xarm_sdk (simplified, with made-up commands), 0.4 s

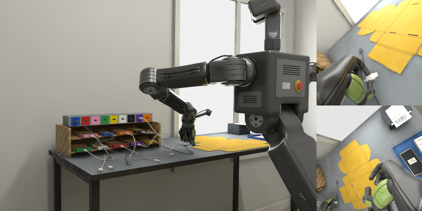R 471 -420 265, -3 91 -42, 55 -33 -77, 8, tips 17 30 107, 18 64 108, 6 44 74, -10 40 66, -21 39 59. L 414 78 24, -8 -14 -99, -88 48 0, 4, tips 18 -33 106, 18 -59 108, 6 -44 66, -9 -40 58, -21 -40 53. Base. Camera -742 1110 303, 82 -58 -5, -58 -82 1
right.set_servo_cartesian([470.9, -420.3, 265.3, -118.4, -29.2, 17.0])
right.set_gripper_position(75)
right.move_thumb(17.3, 30.2, 106.6)
right.move_index(18.0, 63.7, 107.6)
right.move_middle(5.8, 43.6, 74.5)
right.move_ring(-9.8, 40.0, 66.2)
right.move_little(-21.4, 39.0, 59.3)
left.set_servo_cartesian([413.6, 77.6, 24.0, -179.9, -9.3, -118.9])
left.set_gripper_position(33)
left.move_thumb(17.7, -32.6, 106.5)
left.move_index(18.1, -59.1, 108.4)
left.move_middle(6.4, -43.6, 66.1)
left.move_ring(-9.3, -39.7, 58.4)
left.move_little(-21.1, -39.5, 53.2)
base.move(0.0, 0.0, 0.0)

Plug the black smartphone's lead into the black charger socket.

right.set_servo_cartesian([470.9, -420.3, 265.2, -118.5, -29.2, 17.0])
right.move_thumb(17.3, 30.1, 106.6)
right.move_index(17.5, 63.2, 107.7)
right.move_middle(5.7, 43.8, 74.8)
right.move_ring(-9.9, 40.0, 66.3)
right.move_little(-20.9, 39.2, 59.1)
left.set_servo_cartesian([413.5, 78.1, 27.0, -180.0, -9.3, -118.9])
left.set_gripper_position(0)
left.move_thumb(17.1, -36.6, 104.4)
left.move_index(19.1, -52.9, 105.3)
left.move_middle(6.4, -44.7, 63.2)
left.move_ring(-10.1, -42.0, 56.4)
left.move_little(-21.2, -40.8, 51.6)
base.move(-0.1, 0.2, 0.0)
